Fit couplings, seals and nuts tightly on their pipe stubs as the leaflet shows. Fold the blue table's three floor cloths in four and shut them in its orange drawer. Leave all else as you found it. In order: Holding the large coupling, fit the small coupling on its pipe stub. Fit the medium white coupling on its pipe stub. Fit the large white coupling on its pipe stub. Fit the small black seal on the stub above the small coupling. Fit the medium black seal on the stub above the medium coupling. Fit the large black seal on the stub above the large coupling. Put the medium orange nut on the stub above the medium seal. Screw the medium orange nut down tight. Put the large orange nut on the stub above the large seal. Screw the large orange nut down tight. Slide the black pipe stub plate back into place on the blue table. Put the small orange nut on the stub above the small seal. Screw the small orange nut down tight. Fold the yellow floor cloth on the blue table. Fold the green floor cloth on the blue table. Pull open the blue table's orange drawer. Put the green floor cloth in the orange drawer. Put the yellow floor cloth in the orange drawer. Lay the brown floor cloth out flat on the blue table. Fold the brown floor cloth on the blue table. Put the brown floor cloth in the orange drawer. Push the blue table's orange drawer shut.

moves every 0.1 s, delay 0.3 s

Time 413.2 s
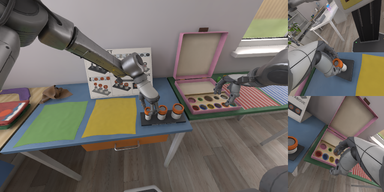C542 R590582341500600500503500600060t512513634i526589635m507589636r489544571e648524252 L504601338500600500429500571029t515472634i526428635m506426635r488453560e431502316 E492542

Lt501458481
Lt501457481
Lt501457481
Lt501457481
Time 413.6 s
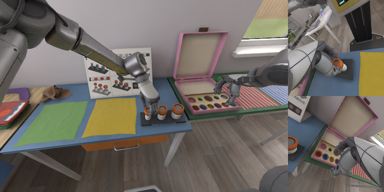C542 R590582341500600500503500600060t512513634i526589635m507589636r489544571e648524251 L504601338500600500438500579029t515472634i525427635m506427635r488453560e434504317 E492542

L498499498500504500500t501457481
L498499499500508500500t500457481
L498499499500511501500t500457481
L499499499500512501500t500458481
L498499498500509500500t500458481
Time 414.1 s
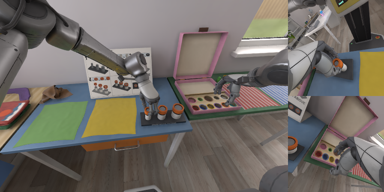C542 R590582341500600500503500600060t512513634i526589635m507589636r489544571e648524252 L504601338501600500440500580029t515472634i525427635m506427635r488453560e434504317 E492542

L498499498500506500500t500458481
Lt500457481m500521491
Lt500458481
Lt500458481
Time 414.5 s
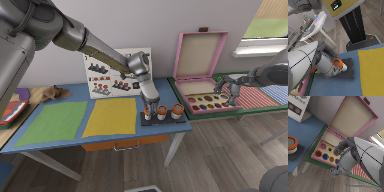C542 R589582341500600500503500600060t512513634i526589635m507589636r489544571e648524251 L504601338500600500449500586029t515472634i525427635m506427635r488453560e437505317 E492542

L498499498500504500500t500458481
L498499498500507500500t500458481
L498499498500510500500t500458481
L498499498500511500500t500458481
L498499498500509500500t499458481
